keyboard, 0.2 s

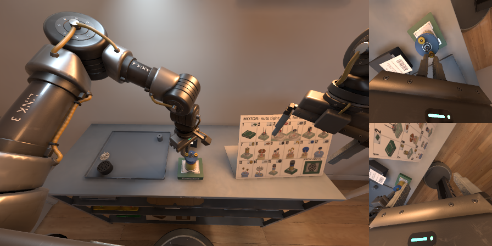R 299 248 195, 0 100 0, 70 0 -71, 110. L 1 442 303, 0 100 1, -73 0 -68, 12. Base. Camera 588, 0 67 74, 100 0 0

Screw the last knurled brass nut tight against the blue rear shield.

L> x12
